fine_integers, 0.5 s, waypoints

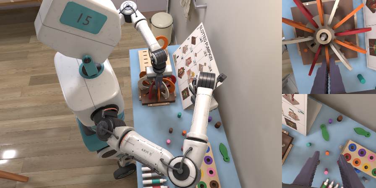R 443 -280 304, 14 0 -99, 0 -100 0, 47. L 375 -7 152, 0 -1 -100, 94 -35 0, 5. Base. Camera 83 -537 1138, 16 47 -87, 91 -41 -6
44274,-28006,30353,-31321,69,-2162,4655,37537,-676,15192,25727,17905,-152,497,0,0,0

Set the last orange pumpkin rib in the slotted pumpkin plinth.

44283,-28009,30355,-31318,72,-2160,4655,37540,-676,15092,25728,17906,-157,1897,-1,1,1
